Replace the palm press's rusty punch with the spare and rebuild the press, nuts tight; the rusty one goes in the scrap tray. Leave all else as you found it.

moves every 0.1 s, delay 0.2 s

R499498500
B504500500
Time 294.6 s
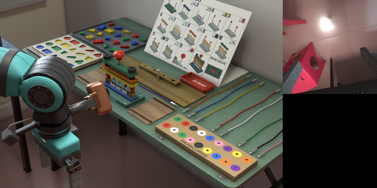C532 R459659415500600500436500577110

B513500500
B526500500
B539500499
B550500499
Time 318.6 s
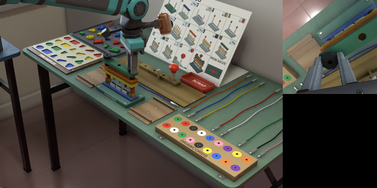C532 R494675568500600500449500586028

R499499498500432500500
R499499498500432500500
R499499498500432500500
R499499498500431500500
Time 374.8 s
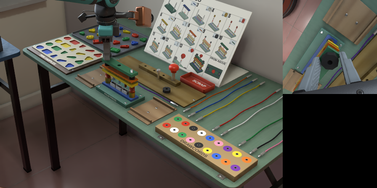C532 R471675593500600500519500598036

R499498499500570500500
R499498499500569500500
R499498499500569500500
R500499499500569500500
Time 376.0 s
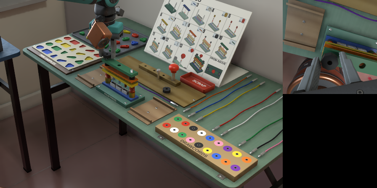C532 R471675593500600500595500468036

hold
hold
R500499499500496500500
R500499499500478500500
R500499499500457500500
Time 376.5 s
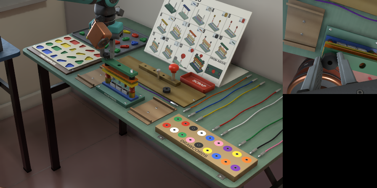C532 R471675593500600500595500468028

R500499499500440500500
R500499499500434500500
R500499499500432500500
R500499499500432500500
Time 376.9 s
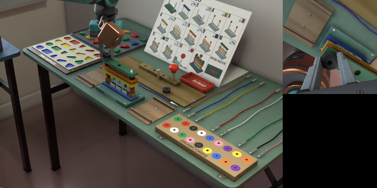C532 R471675593500600500599500514028

R500499499500432500500
R500499499500432500500
R500499499500431500500
R500499499500431500500
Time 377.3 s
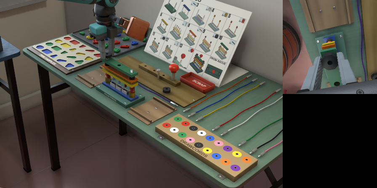C532 R471675593500600500561500579028

R500499499500431500500
R501499499500432500500
R501499499500432500500
R501499499500432500500
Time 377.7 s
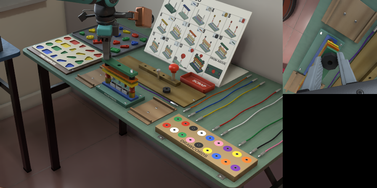C532 R471675593500600500487500599028

R501499500500431500500
R500499500500431500500
R500499500500431500500
R500499500500432500500
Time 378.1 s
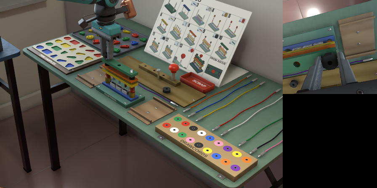C532 R471675593500600500421500561028

R500499500500432500500
R500499500500432500500
R500499500500431500500
R500499500500431500500
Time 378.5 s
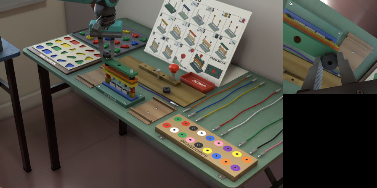C532 R471675593500600500401500487028

R500499500500431500500
R500499500500432500500
R500499500500432500500
R499499500500435500500
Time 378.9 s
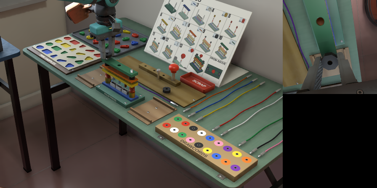C532 R471675593500600500439500421028

R499497500500452500500
R499496499500471500500
hold
hold
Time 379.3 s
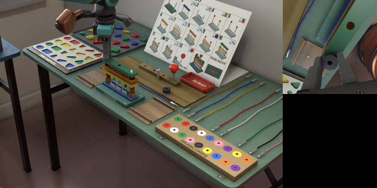C532 R471674593500600500502500400028

hold
hold
R500489500
R501481503500502500500
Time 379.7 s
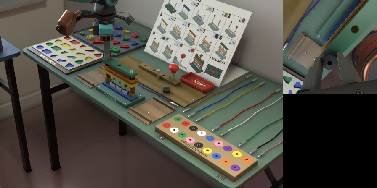C532 R471674593500600500508500400028

R508482517500514499500
R515492534500528500500
R522505550500540500500
R525514557500545500500
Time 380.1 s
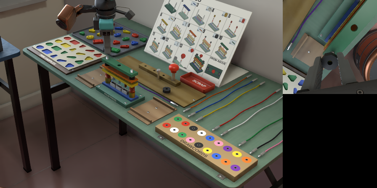C532 R473669597500600500496500400028

R526519558500548499500
R525523556501547499500
R521533548501540499500
R516545537501529499500
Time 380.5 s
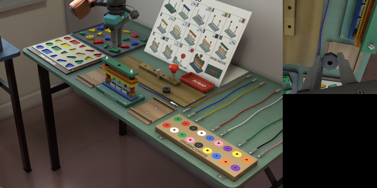C532 R481675616500600499445499416028

R510556523501516499500
R505561510501507500500
R502556502
R500545499
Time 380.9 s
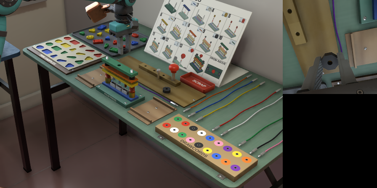C532 R486692627500600499426499433028

R500530499
R499518499
hold
hold
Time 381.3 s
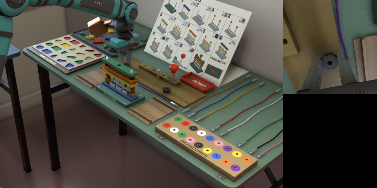C532 R486705627500600499426499433028

hold
R500500499500500500512
hold
hold
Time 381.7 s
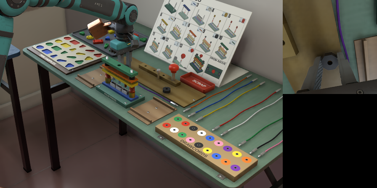C532 R486705627500600500426500433038

hold
R500492499
R500482499
R500466499
R500449499
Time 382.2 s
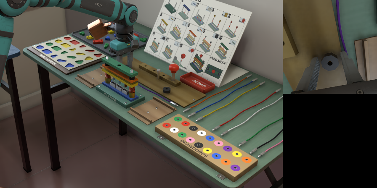C532 R486705627500600499426500433040

R499438496
R499432492
R498437479
R497448463
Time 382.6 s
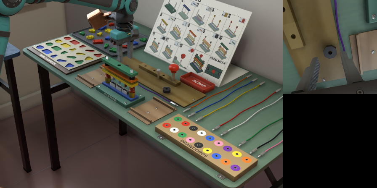C532 R486689626500600500426500433040

R495463447
R494478437
R494489431500500500504
R494495429
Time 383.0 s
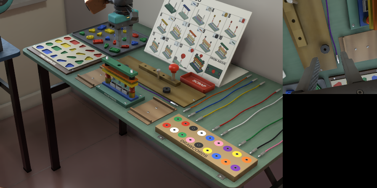C532 R485673615500600500426500433040

R494499430
R494502434
R495511447
R497523465
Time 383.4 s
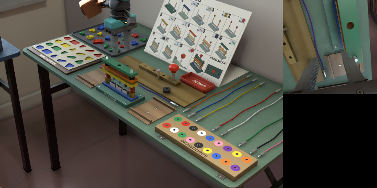C532 R483671592500600500426500433044

R498531483
R499534493
R499526498
R499515499
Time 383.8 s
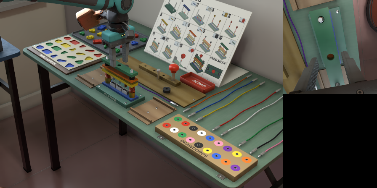C532 R482679581500600500426500433044

hold
hold
hold
hold
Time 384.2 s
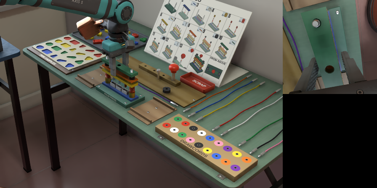C532 R482684580500600500426500433044

R500498500500500500471
hold
hold
R500499500
R500497499
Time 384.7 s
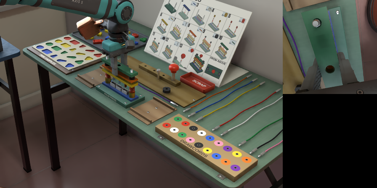C532 R482684580500600500426500433030

R500491499
R500483499
R499475500
R499471500
R499472500
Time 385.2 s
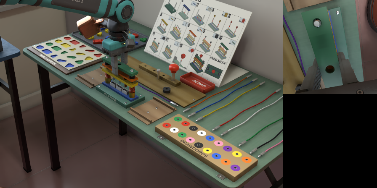C532 R482682580500600500426500433030

R500474499
R500481499
hold
hold
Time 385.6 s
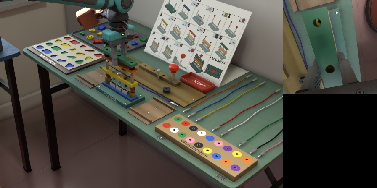C532 R482673580500600500426500433030

hold
hold
R504498505
R511497511
R521498522
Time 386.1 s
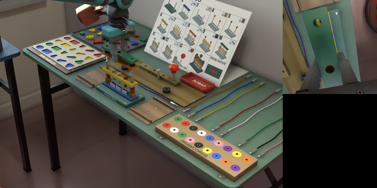C532 R483672581500600500426500433030

R528499529
R534501536
R537504538
R537511537
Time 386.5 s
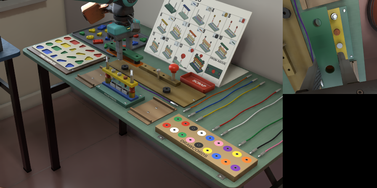C532 R489672588500600500426499433030

R534520534
R527531527
R519541520
R511548511
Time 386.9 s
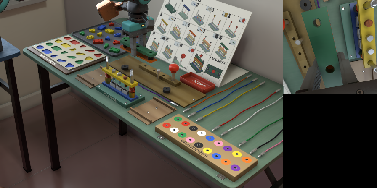C532 R501676600500600499426499433030

R505552505
R501550501
R500545500
R499534499
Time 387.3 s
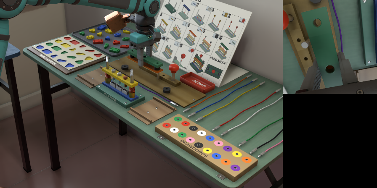C532 R505692604500600500426500433030

R499523499
R499514499
R500508499
hold
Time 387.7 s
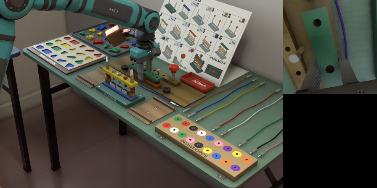C532 R505704604500600500426500433030

hold
hold
R500498499
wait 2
R499498500
R499499500500500500510
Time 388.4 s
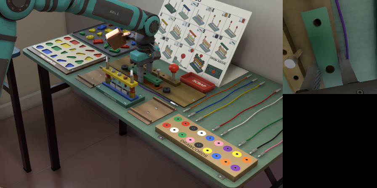C532 R505706604500600500426500433030

hold
hold
hold
R500495499
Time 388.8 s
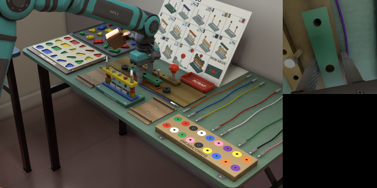C532 R505706604500600500426500433040

R499488499
R499475499
R499460500
R499447499
R497441496
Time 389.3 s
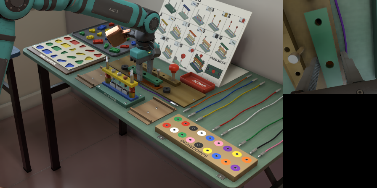C532 R505700604500600500426500433040

R493443488
R484455473
R477470460
R470483450
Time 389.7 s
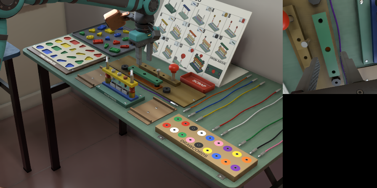C532 R503682601500600500426500433040

R468491447500500500486
R468495446
R471499450
R478504462
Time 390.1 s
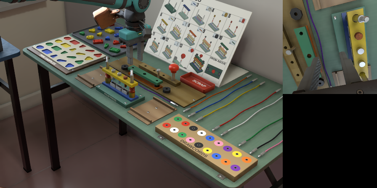C532 R494678585500600500426500433026

R485507475
R493506488
hold
hold
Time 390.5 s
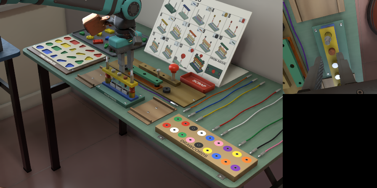C532 R488679574500600500426500433026

hold
R499507499
R499515499
R499520499
R499517500
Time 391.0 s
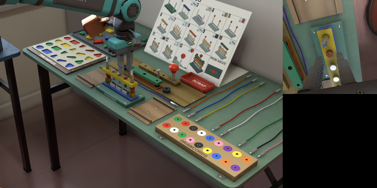C532 R488681574500600500426500433026

R499510500
hold
hold
R500499499
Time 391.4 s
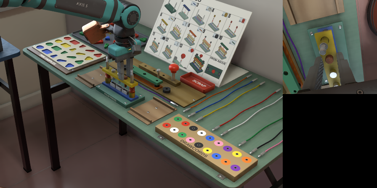C532 R488686574500600500426500433026

hold
hold
R499499500500500500481
hold
hold
